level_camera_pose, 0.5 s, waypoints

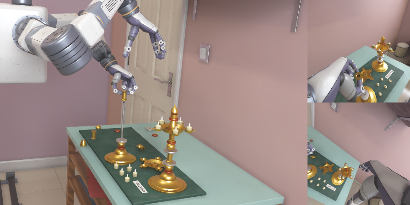R -25 146 1227, 0 100 0, 91 0 41, 96, tips 15 -12 123, 21 106 124, 4 106 125, -13 107 122, -28 104 102. L -90 352 1487, 7 89 -45, -100 4 -8, 5, tips 18 -32 106, 19 -60 108, 7 -45 63, -10 -43 56, -22 -42 51. Base. Camera 1440, 2 24 97, 100 -8 0
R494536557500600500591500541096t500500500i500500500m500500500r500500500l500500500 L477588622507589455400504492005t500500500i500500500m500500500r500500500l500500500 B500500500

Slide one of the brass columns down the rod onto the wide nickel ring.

L478615622507589455400504492000t501495498i500507496
